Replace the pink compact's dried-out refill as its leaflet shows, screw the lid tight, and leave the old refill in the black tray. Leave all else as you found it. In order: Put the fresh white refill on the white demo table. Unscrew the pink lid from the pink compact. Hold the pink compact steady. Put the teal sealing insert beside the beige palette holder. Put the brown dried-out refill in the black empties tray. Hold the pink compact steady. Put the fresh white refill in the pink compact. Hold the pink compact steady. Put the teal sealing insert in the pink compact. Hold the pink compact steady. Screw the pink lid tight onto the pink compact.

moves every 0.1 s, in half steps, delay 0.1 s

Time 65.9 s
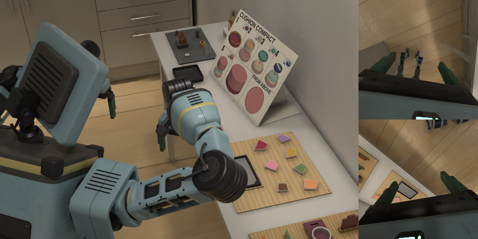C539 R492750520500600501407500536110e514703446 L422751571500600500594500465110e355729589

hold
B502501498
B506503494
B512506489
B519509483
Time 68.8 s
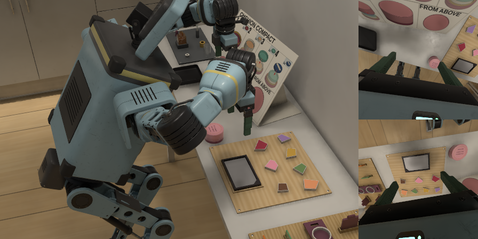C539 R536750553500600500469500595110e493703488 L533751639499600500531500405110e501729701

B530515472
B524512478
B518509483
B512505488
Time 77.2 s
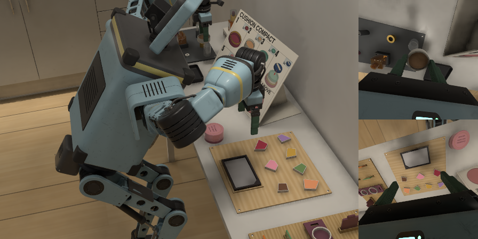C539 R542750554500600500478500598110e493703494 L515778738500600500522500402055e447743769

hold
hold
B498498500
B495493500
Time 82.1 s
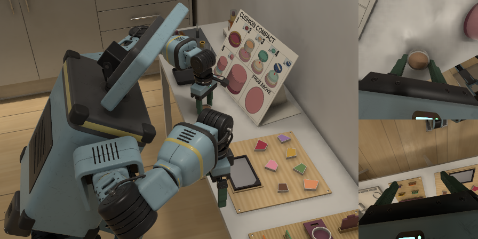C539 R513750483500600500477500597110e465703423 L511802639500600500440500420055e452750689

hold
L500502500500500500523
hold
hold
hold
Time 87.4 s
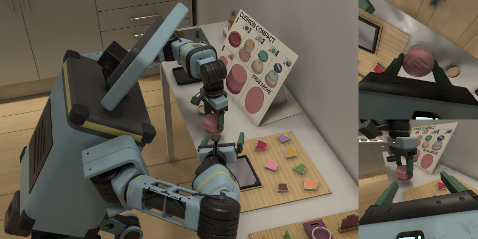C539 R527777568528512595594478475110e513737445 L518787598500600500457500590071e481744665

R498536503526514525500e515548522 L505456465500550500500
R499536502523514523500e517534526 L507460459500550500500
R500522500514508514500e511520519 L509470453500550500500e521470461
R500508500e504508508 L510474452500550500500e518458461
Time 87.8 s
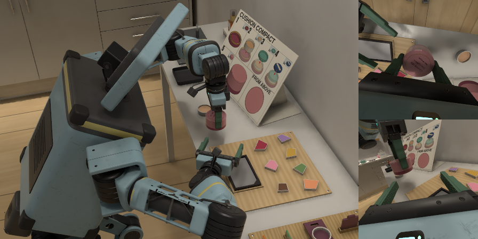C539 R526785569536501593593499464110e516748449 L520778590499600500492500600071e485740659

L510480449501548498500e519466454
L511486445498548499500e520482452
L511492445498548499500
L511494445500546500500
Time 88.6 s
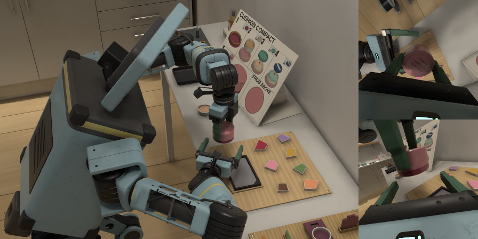C539 R526785569537500593593500463110e516749450 L524774568500600500556500583071e494733638

L504506488498508499500
R500500500
hold
hold
L493514499
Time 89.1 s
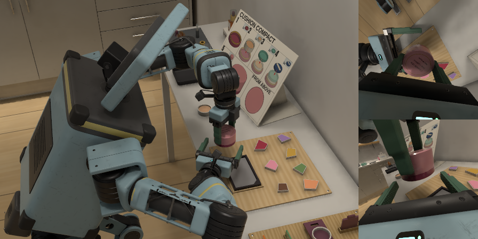C539 R526785569537500593593500463110e516749450 L525775565500600500561500579071e495734635

L488528498
L493530499
L498520499
L500510500
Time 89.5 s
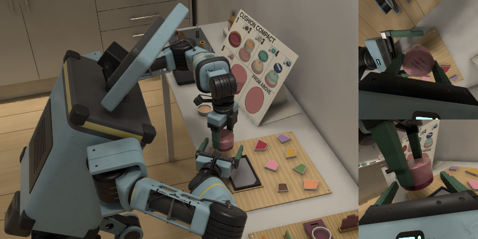C539 R526785569537500593593500463110e516749450 L524780565500600500561500579071e495737636

hold
L500500500
hold
R500500500500500500460
R500500500500500500460
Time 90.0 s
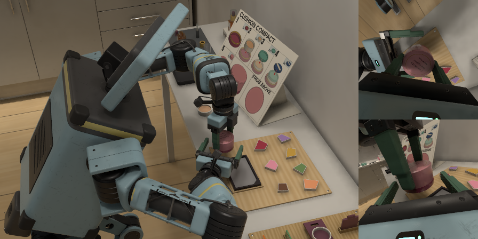C539 R526785569537500593593500463110e516749450 L524781565500600500561500580071e495738636

R500500500500500500460
R500500500500500500460
R500500500500500500460
R500500500500502500490
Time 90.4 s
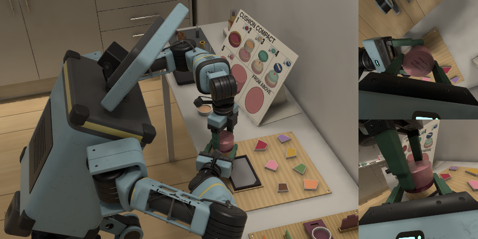C539 R526785569537500593593500463071e516749450 L524781565500600500561500580071e495738636

R500500500500502500490
R500500500500500500490
hold
hold
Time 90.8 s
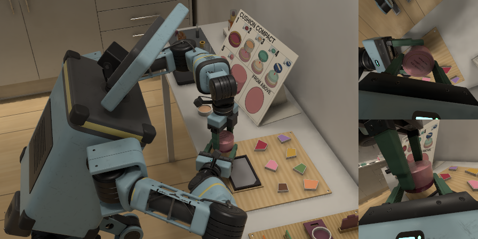C539 R526785569537500593593500463070e516749450 L524781565500600500561500579071e495738636

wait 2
L500498500500480500500e500488497
L500498500500454500500
L500498500500422500500
L500500500500398500500
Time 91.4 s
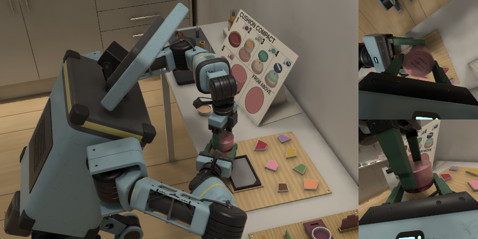C539 R526785569536500593593500464070e516749450 L524781565500600500549500587071e495736636

L500498500500388500500e500488497
L500498500500386500500
L500498500500388500500e499486502
L500496500500388500500
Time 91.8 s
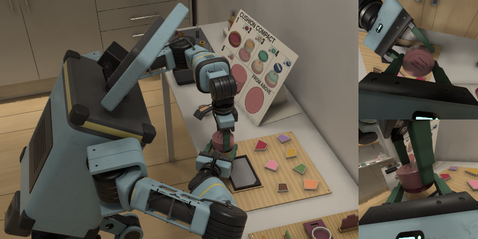C539 R526785569537500593593500463070e516749450 L524781565500600500472500596071e495735636

L500496500500388500500
L500498500499388502500e497486500
L500498497499388502500
L498496499500386500500
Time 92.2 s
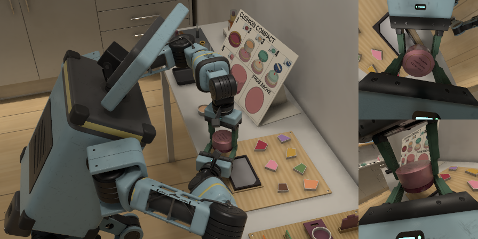C539 R527785569537500593593500463070e516749450 L524781565500600500411500545071e494733636

L498498499500388500500e496484502
L500498500500390500500
L501496498500388500500
L501498498499388502500e497484498
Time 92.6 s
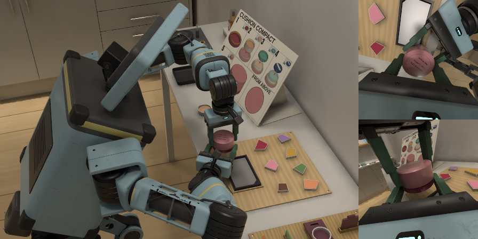C539 R527785569537500593593500463070e516749450 L524781565500600500407500463071e494729636

L501498498498388499500
L500496500498388499500
L500496500498388499500e496482499
L500498500500386500500
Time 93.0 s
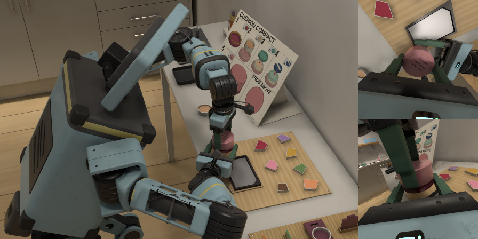C539 R527785569537500593593500463070e516749450 L524781565500600500464500407071e493727636

L501498498500388500500e494478498
L501498498498390499500
L500496500498388499500e494478498
L500498500500394500500
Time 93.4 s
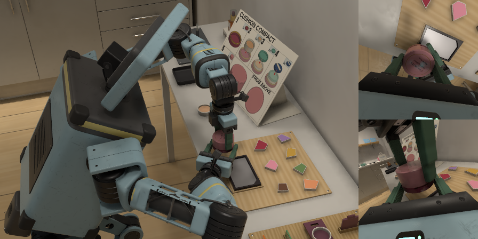C539 R527785569537500593593500463070e516749450 L524780565500600500545500411071e492722635

L500498500500420500500
L500498500500446500500e495484496
L500498500500464500500
L500496500500476500500
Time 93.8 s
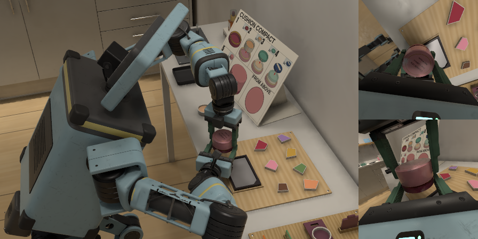C539 R526785569537500593593500463070e516749450 L524780565500600500588500453071e491719635

L500496500500488500500
hold
hold
L500492500
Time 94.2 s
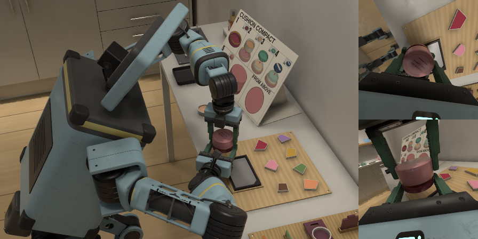C539 R526785569537500593593500463070e516749450 L524779565500600500593500463071e491718634

L500482500
L500470500
L499462504
L495452526500504500500
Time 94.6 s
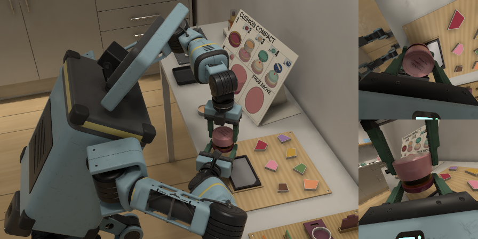C539 R526785569537500593593500463070e516749450 L524776565500600500593500463071e490716634

L492450552500506500500
L489472575500508500500e471486566
L486498588500510500500
L485524590500512500500
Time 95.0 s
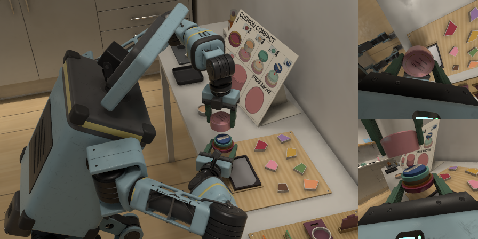C539 R526785569537500593593500463070e516749450 L522767575500600500591500459071e485713643

L487540587502512501500
L490556574502510501500
L491570559500510500500e481536549
L492584545500510500500e489540537
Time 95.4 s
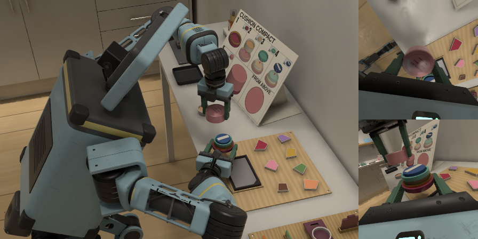C539 R526785569537500593593500463070e516749450 L519775593500600500587500451071e479719659

L496588530500510500500e496546528
L498584516500508500500e503544515
L498578509500506500500e505534507
L500558503500504500500e506528502
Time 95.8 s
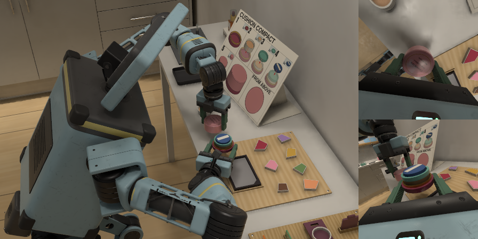C539 R526785569537500593593500463070e516749450 L518793600500600500584500445071e478728666

L500540500e506522499
L500526500e504512498
L500516500
L501506498
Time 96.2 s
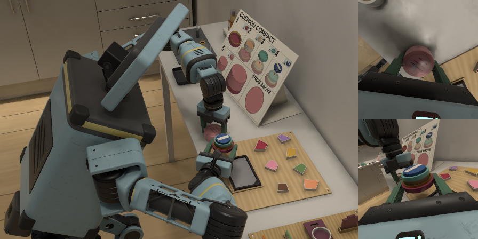C539 R526785569537500593593500463070e516749450 L517803601500600500583500444071e479732666

hold
hold
L500502500500500500523
hold
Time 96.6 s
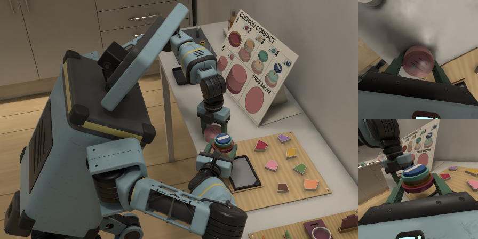C539 R526785569537500593593500463070e516749450 L518804600500600500583500444071e479733665

hold
hold
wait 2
L500488500
L500476500
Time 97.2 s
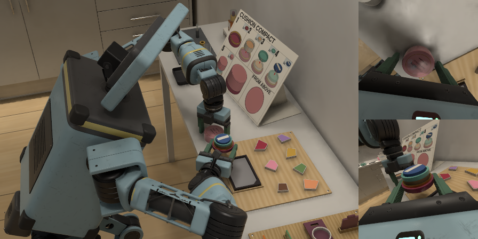C539 R526785569537500593593500463070e516749450 L518804600500600500583500444094e479733665

L500464500
L498454499500500500488
L501432493500504500500
L501416486500510500500
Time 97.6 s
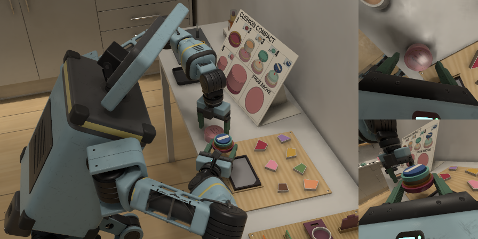C539 R526785569537500593593500463070e516749450 L518797600500600500583500444088e478730666

L505414468500512500500e504450472
L507422449500512500500e514452457
L510438429500514500500
L512456417500514500500
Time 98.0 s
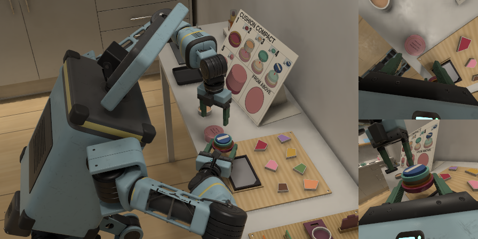C539 R526785569537500593593500463070e516749450 L519779594500600500578500438082e479720660

L514474412500512500500
L515486407500512500500
L513502413500512500500
L512512427500508500500e522500433
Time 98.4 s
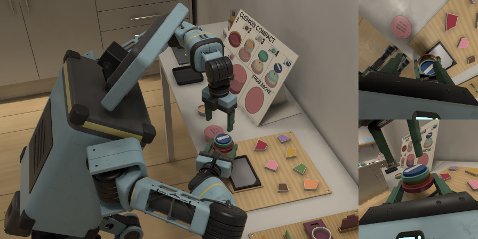C539 R526785569537500593593500463070e516749450 L522773575500600500572500430082e487717644

L507524459500504500500
L503530487
L500528500
L502518501
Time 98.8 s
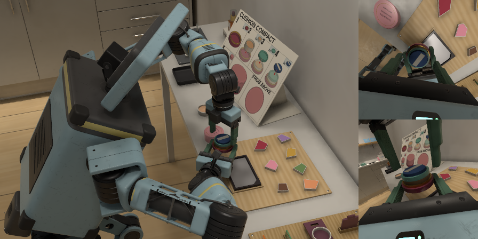C539 R526785569537500593593500463070e516749450 L524777565500600500569501427082e491719635

L500510500
hold
hold
L499498502500500500460
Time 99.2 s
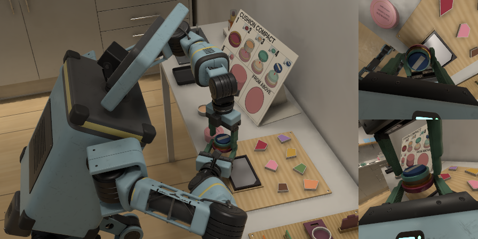C539 R526785569537500593593500463070e516749450 L524780565500600500569500427082e491720635

L500498500500500500460
L500500500500500500460
L500500500500500500460
L500500500500500500490
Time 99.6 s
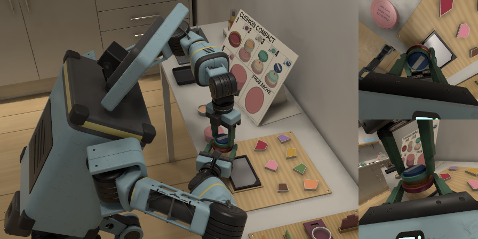C539 R526785569537500593593500463070e516749450 L524779565500600500569500427059e491720635

L500500500500500500490
L500500500500500500490
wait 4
L500488500
L499472504
L496456528
L491450554
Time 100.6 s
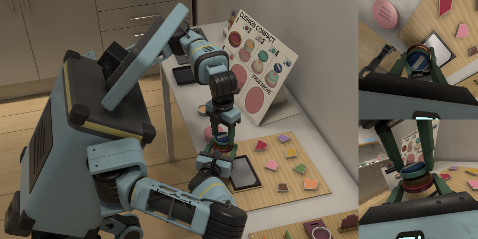C539 R527785569537500593593500463070e516749450 L524777566500600500569500427059e491719636

L488468580
L486498591e466498578
L485518596
L486532591
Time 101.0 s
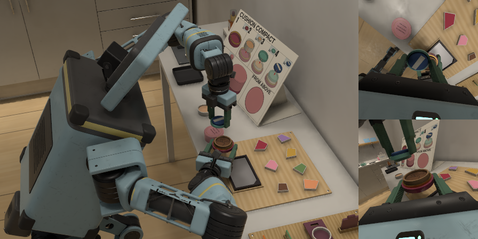C539 R526785569537500593593500463070e516749450 L521771581500600500569500427059e485717649

L489552578
L490568564
L493576541e486536537
L497572520e498530516
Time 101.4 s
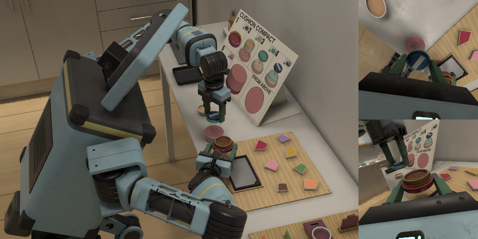C539 R526785569537500593593500463070e516749450 L518781598500600500569500427059e478724664

L499558507e502524507
L500542503
L500526500
L500514500
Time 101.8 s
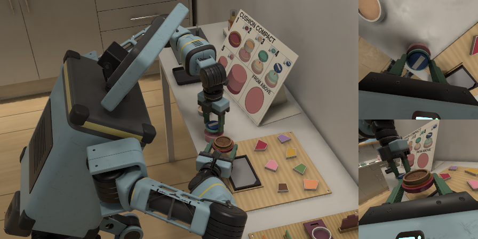C539 R526785569537500593593500463070e516749450 L518794601500600500569500427059e478729666

L501508498
hold
L500500500
hold
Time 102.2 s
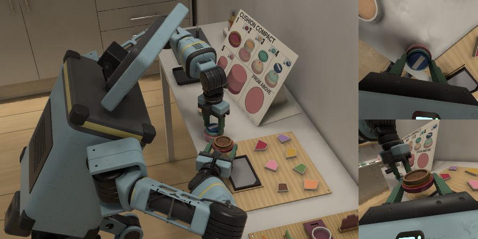C539 R526785569537500593593500463070e516749450 L518796601500600500569500427059e478730666

L500500500500500500524
hold
hold
hold
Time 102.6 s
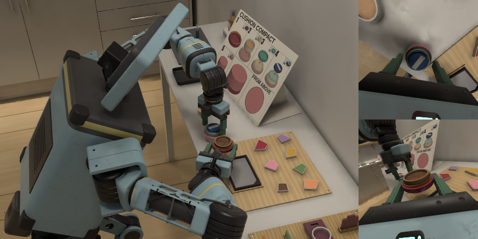C539 R526785569537500593593500463070e516749450 L518796601500600500569500427082e478730666

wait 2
L500480500
L500458497500500500496
L502434481
L504422460
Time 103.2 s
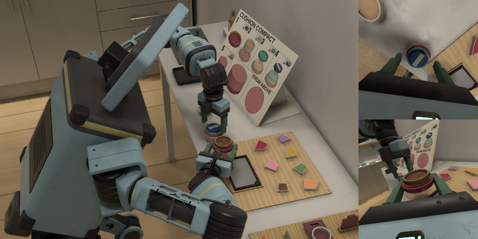C539 R527785569537500593593500463070e516749450 L518792600500600500569500427080e478728666

L509432433e525456443
L514452412
L515474400
L515488397
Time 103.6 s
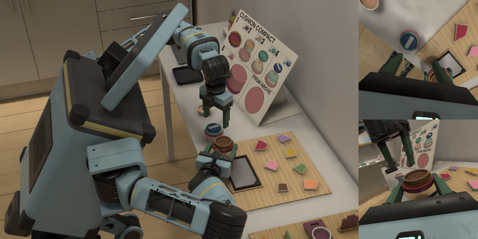C539 R526785569537500593593500463070e516749450 L520778587500600500569500427079e483720655

L515500404
L512510420e526500426
L507518452498500499500
L502520484
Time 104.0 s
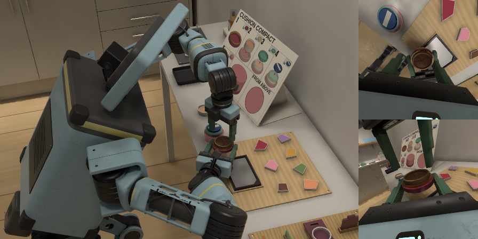C539 R526785569537500593593500463070e516749450 L523777567499600501569501427079e491720637

L500520500
L500514503
L502508501
L500502500
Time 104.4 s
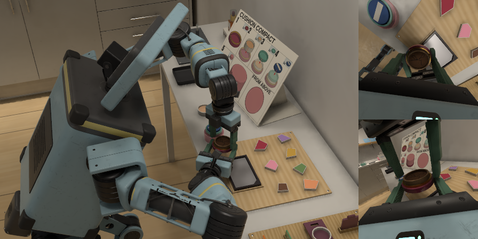C539 R526785569537500593593500463070e516749450 L524781565500600500569500427079e492722635

hold
L500500500500500500460
L500500500500500500460
L500500500500500500460
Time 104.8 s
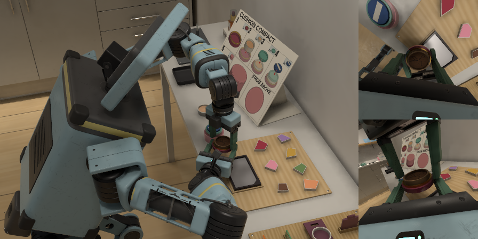C539 R526785569537500593593500463070e516749450 L524781565500600500569500427076e492722636

L500500500500500500460
L500500500500500500490
L500500500500500500490
L500500500500500500490
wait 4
L500480500
L498460506
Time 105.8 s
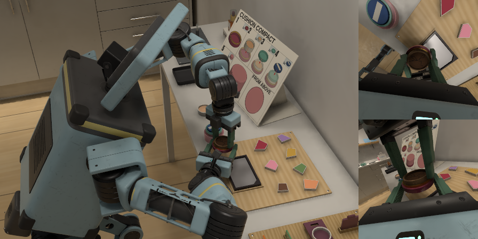C539 R526785569537500593593500463070e516749450 L524782565500600500569500427056e492722636

L494448533
L488448564e471472556
L482466593e462482580
L480488606e457498593
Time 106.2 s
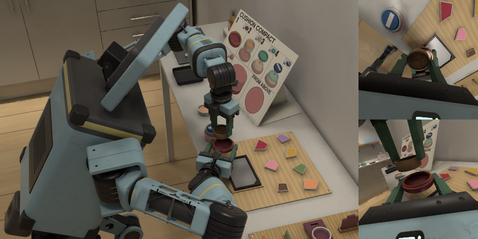C539 R527785569537500593593500463070e516749450 L522772572500600500569500427056e488717642

L479500611e454510594
L479502613e447514593
L477504612e442514586
L479504611e435514582
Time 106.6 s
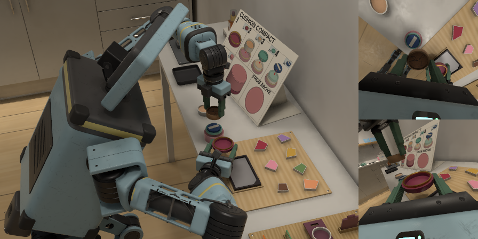C539 R526785569537500593593500463070e516749450 L518770595500600500569500427056e477718662

L479502611
L479504611
L479506611
L479506611e424520557
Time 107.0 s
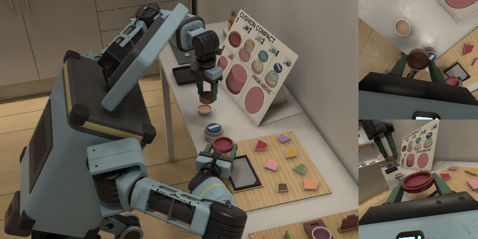C539 R526785569537500593593500463070e516749450 L512771619500600499569500427056e462723678

L480506609
L480508609
L479512611
L479512613
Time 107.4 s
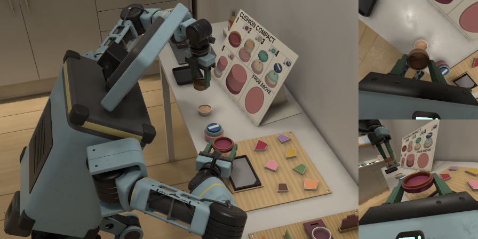C539 R526785569537500593593500463070e516749450 L508773643500600499569500427056e446728689

L479512611e430522527
L480514609e438518520
L480518609
L480524609
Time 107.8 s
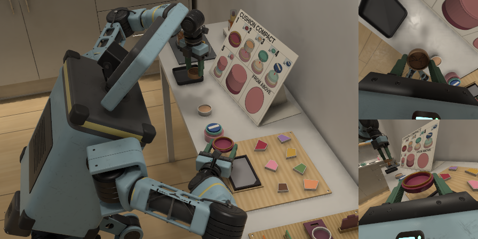C539 R526785569537500593593500463070e516749450 L503776667500600499569500427056e432734695

L480528606
L481534605
L482546600
L484556587
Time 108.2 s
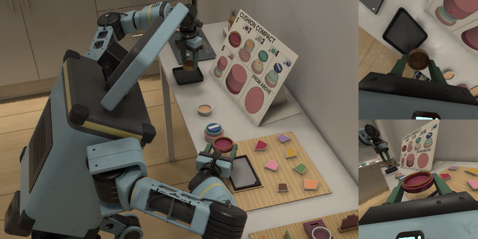C539 R526785569537500593593500463070e516749450 L498782690500600499569500427056e422739697

L490556558
L495548529
L498528509
hold
